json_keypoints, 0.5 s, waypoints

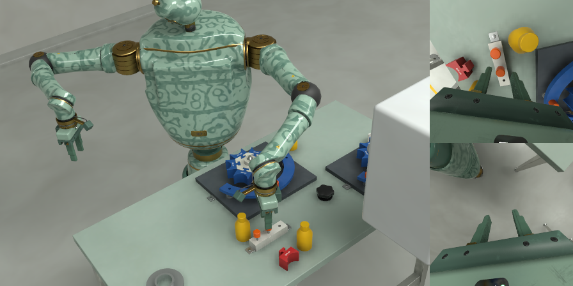R 334 -405 148, 0 0 -100, 99 -12 0, 47. L 590 248 70, 0 -1 -100, -97 -24 0, 41. Base. Camera 1765 278 1244, -80 -11 -59, -7 99 -8
{"right": {"points": [333.8, -404.3, 268.5, 301.1, -400.6, 148.4, 367.5, -408.5, 148.6]}, "left": {"points": [589.6, 248.7, 190.1, 559.9, 240.4, 70.1, 619.4, 255.1, 70.0]}, "base": [0.0, 0.0, 0.000]}

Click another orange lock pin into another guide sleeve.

{"right": {"points": [333.8, -404.0, 268.6, 301.1, -400.4, 148.5, 367.5, -408.2, 148.7]}, "left": {"points": [589.5, 254.5, 165.6, 559.7, 246.8, 45.7, 619.2, 261.4, 45.6]}, "base": [0.1, 0.0, 0.000]}
